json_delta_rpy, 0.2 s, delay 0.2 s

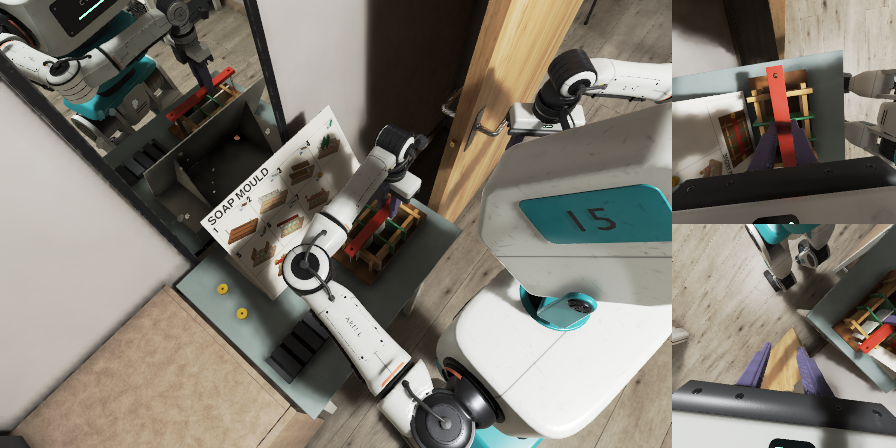R 305 -295 1086, 0 0 -100, 70 71 0, 48. L 453 -36 968, 0 0 -100, -98 -19 0, 25. Base. Camera 114 339 1856, 39 -25 -89, -62 -78 -5

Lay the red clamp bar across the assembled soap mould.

{"left": {"position": {"x": -0.1, "y": -0.1, "z": -4.6}, "grip": 0.00}}
